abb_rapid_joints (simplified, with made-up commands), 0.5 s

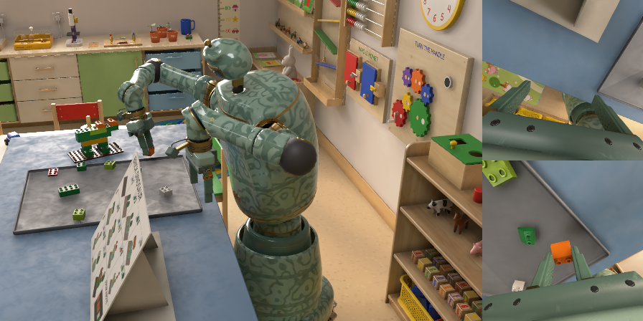R joints 126 61 -101 126 -99 102 73, 415 -220 71, -19 17 -97, -66 -75 0, 31. L joints 162 70 -118 131 158 -119 99, 393 299 163, 0 0 -100, 0 -100 0, 110. Torso joints 152. Base. Camera 819 1597 893, -35 -83 -43, -92 39 0
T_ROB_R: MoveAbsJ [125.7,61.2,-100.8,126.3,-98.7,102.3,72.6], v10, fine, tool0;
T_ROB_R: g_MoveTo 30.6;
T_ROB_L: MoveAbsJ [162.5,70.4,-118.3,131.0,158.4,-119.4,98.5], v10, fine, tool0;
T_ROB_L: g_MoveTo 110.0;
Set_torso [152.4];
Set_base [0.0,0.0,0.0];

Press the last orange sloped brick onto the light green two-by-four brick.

T_ROB_R: MoveAbsJ [137.9,58.6,-110.7,103.4,-102.8,121.2,21.6], v300, fine, tool0;
T_ROB_R: g_MoveTo 0.5;
T_ROB_L: MoveAbsJ [162.2,70.3,-118.3,131.0,158.1,-119.2,98.4], v10, fine, tool0;
Set_torso [153.2];
